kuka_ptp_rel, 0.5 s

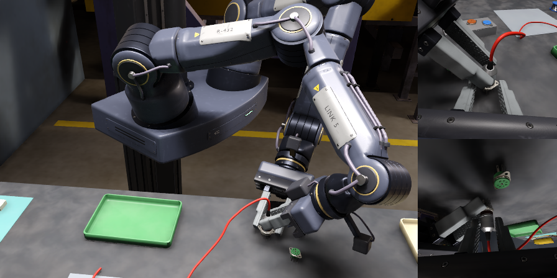R joints -25 85 -73 66 34 101 146, 445 -249 898, -71 -7 -70, 9 -100 1, 24. L joints -20 75 12 96 129 26 -6, 435 -239 868, 19 -85 -50, -98 -22 0, 33. Torso joints 563. Camera 701 -742 1405, -54 66 -52, 77 64 0

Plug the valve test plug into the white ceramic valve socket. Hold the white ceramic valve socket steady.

R: PTP_REL {A1 0.65, A2 -0.55, A3 -0.18, A4 -2.62, A5 -0.37, A6 2.09, A7 0.79}
R: GRIP(33.6)
L: GRIP(23.5)
